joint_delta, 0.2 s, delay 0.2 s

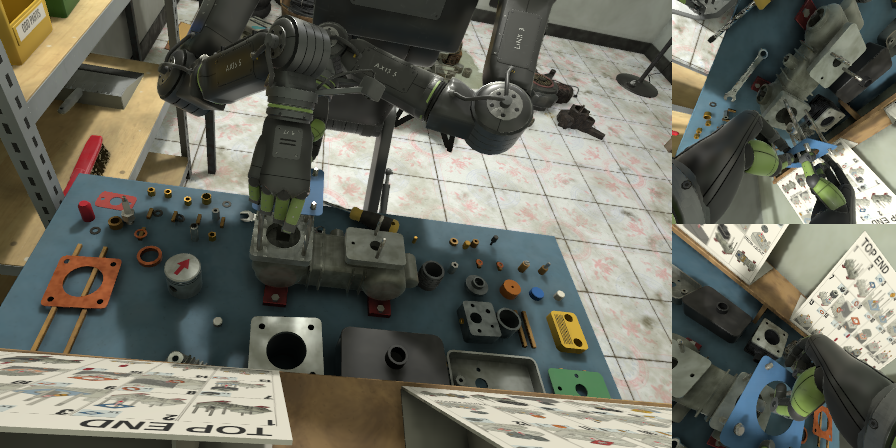R joints 33 23 -31 120 19 -104 39, 472 -144 195, -2 0 -100, 100 1 -2, 16, tips 17 25 106, 17 68 108, 6 43 72, -10 41 63, -21 39 58. L joints 62 -7 -102 109 9 -102 -82, 382 -145 204, 97 -25 0, 0 2 100, 0, tips 15 -40 124, 17 -51 126, 7 -44 65, -10 -41 58, -22 -41 53. Torso joints 458. Base. Camera 892 -154 662, -66 13 -74, -1 98 18

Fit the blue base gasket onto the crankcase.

R535490511508518456497499t500500500i500500500m500500502r500499502l500500501 L500500500500500500500500t501492498i501508497m500499500r500500500l500499499 B500500500
